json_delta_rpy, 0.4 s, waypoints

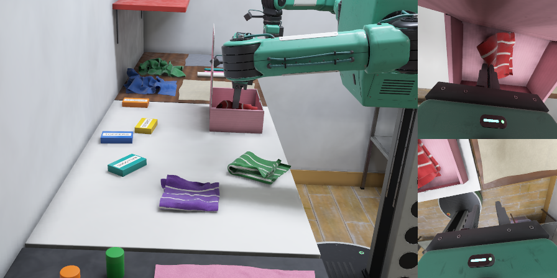R 324 -432 192, 0 0 -100, -1 -100 0, 36. L 454 -178 76, 7 -6 -100, 1 -100 6, 3. Base. Camera 551 1363 570, -1 -93 -38, -100 -1 4

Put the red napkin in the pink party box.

{"right": {"position": {"x": -0.1, "y": -0.5, "z": -0.1}}, "left": {"position": {"x": -0.9, "y": 8.3, "z": -8.4}, "rotation": {"roll": -1.8, "pitch": 0.3, "yaw": 0.0}, "grip": 0.01}, "base": {"forward": 0.0, "left": -0.1, "turn_left": 0.0}}
